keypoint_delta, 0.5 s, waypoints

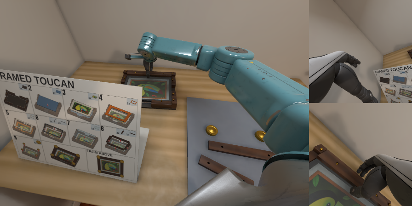R -29 410 576, -1 100 1, 11 -1 99, 42, tips 15 18 124, 23 76 126, 7 74 125. L -298 -23 77, -15 95 27, 44 31 -84, 96, tips 15 12 123, 21 -106 124, 4 -106 125. Base. Head -28 49. Camera 460, 0 75 66, 100 0 0

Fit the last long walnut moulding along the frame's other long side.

R506479492504500496497500505t500500500i500500500m500500500 B500500500
